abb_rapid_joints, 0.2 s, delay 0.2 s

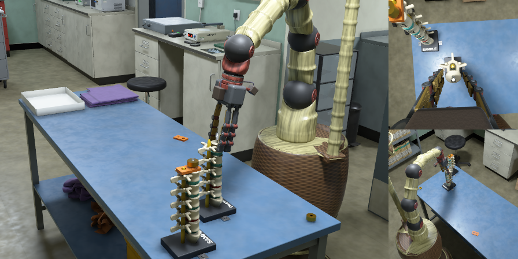R joints -43 5 26 83 -7 56 31, 502 401 232, 20 5 -98, 26 -97 1, 53. Torso joints 109. Base. Camera 923 1625 749, -25 -90 -35, -96 26 2
MoveAbsJ [-42.9,4.8,26.1,82.8,-7.0,56.0,31.5], vmax, fine, tool0;
g_MoveTo 52.9;
Set_torso [109.5];
Set_base [0.0,0.0,0.0];

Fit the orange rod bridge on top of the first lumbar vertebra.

MoveAbsJ [-43.1,3.9,26.1,83.6,-7.1,56.1,31.7], vmax, fine, tool0;
Set_base [0.1,0.0,0.0];
